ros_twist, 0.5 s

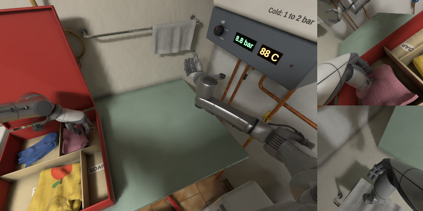R 802 -337 268, 85 -2 53, 53 -1 -85, 49, tips 13 18 134, 25 84 135, 7 83 135, -11 84 131. L 590 265 55, -3 11 -99, -20 97 12, 5, tips 18 -44 133, 25 -65 136, 6 -65 136, -11 -60 132. Base. Head -12 46. Camera 135 -16 645, 68 -14 -72, -20 -98 0

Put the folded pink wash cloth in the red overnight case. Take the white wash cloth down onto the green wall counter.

right_twist: {linear: {x: 0.000, y: 0.000, z: 0.000}, angular: {x: 0.00, y: 0.00, z: 0.00}}
right_gripper: {position: 0.049}
right_thumb: {thumb_x: 0.000, thumb_y: 0.000, thumb_z: 0.000}
right_index: {index_x: 0.000, index_y: 0.000, index_z: 0.000}
right_middle: {middle_x: 0.000, middle_y: 0.000, middle_z: 0.000}
right_ring: {ring_x: 0.000, ring_y: 0.000, ring_z: 0.000}
left_twist: {linear: {x: 0.009, y: -0.033, z: -0.030}, angular: {x: -0.14, y: -0.02, z: 0.00}}
left_gripper: {position: 0.000}
left_thumb: {thumb_x: 0.000, thumb_y: 0.000, thumb_z: 0.000}
left_index: {index_x: 0.000, index_y: 0.000, index_z: 0.000}
left_middle: {middle_x: 0.000, middle_y: 0.000, middle_z: 0.000}
left_ring: {ring_x: 0.000, ring_y: 0.000, ring_z: 0.000}
cmd_vel: {linear: {x: 0.000, y: 0.000}, angular: {z: 0.000}}
head: {pan: 0.00, tilt: 0.00}
